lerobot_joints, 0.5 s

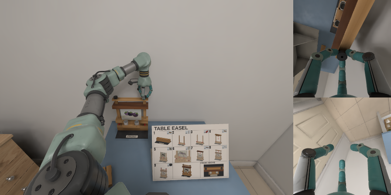R joints 123 69 -102 119 120 -116 12, 475 -408 397, 43 -23 -87, 31 95 -10, 51, tips 0 -33 146, 29 16 147, -29 17 146. L joints 98 64 -84 67 134 -130 -32, 503 552 320, 2 1 -100, -15 99 1, 22, tips 0 19 146, 17 -10 147, -16 -9 146. Torso joints 376. Base. Head 48 31. Camera 86 68 694, 57 64 -51, 74 -67 0
{"right_j1.pos": 123.3, "right_j2.pos": 68.8, "right_j3.pos": -101.8, "right_j4.pos": 119.2, "right_j5.pos": 119.8, "right_j6.pos": -116.1, "right_j7.pos": 12.4, "right_grip.pos": 36, "right_thumb_x.pos": 0.0, "right_thumb_y.pos": -33.0, "right_thumb_z.pos": 146.4, "right_index_x.pos": 28.7, "right_index_y.pos": 16.4, "right_index_z.pos": 146.6, "right_middle_x.pos": -29.3, "right_middle_y.pos": 16.8, "right_middle_z.pos": 146.1, "left_j1.pos": 98.5, "left_j2.pos": 64.2, "left_j3.pos": -83.5, "left_j4.pos": 67.1, "left_j5.pos": 134.0, "left_j6.pos": -129.9, "left_j7.pos": -31.9, "left_grip.pos": 15, "left_thumb_x.pos": 0.0, "left_thumb_y.pos": 18.9, "left_thumb_z.pos": 146.0, "left_index_x.pos": 17.0, "left_index_y.pos": -9.8, "left_index_z.pos": 146.5, "left_middle_x.pos": -16.2, "left_middle_y.pos": -8.7, "left_middle_z.pos": 146.4, "t1.pos": 376.0, "forward.pos": 0.0, "left.pos": 0.0, "turn_left.pos": 0.0, "pan.pos": 48.0, "tilt.pos": 30.8}

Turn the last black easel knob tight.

{"right_j1.pos": 123.3, "right_j2.pos": 68.8, "right_j3.pos": -101.8, "right_j4.pos": 119.2, "right_j5.pos": 119.8, "right_j6.pos": -116.1, "right_j7.pos": 12.4, "right_grip.pos": 35, "right_thumb_x.pos": 0.0, "right_thumb_y.pos": -33.1, "right_thumb_z.pos": 146.3, "right_index_x.pos": 28.7, "right_index_y.pos": 16.3, "right_index_z.pos": 146.0, "right_middle_x.pos": -29.4, "right_middle_y.pos": 17.4, "right_middle_z.pos": 146.4, "left_j1.pos": 91.3, "left_j2.pos": 63.3, "left_j3.pos": -71.0, "left_j4.pos": 67.0, "left_j5.pos": 134.0, "left_j6.pos": -137.9, "left_j7.pos": -95.6, "left_grip.pos": 5, "left_thumb_x.pos": 0.0, "left_thumb_y.pos": 10.6, "left_thumb_z.pos": 142.3, "left_index_x.pos": 7.6, "left_index_y.pos": -1.6, "left_index_z.pos": 141.5, "left_middle_x.pos": -3.6, "left_middle_y.pos": -4.3, "left_middle_z.pos": 140.4, "t1.pos": 376.0, "forward.pos": 0.0, "left.pos": 0.0, "turn_left.pos": 0.0, "pan.pos": 47.8, "tilt.pos": 30.8}
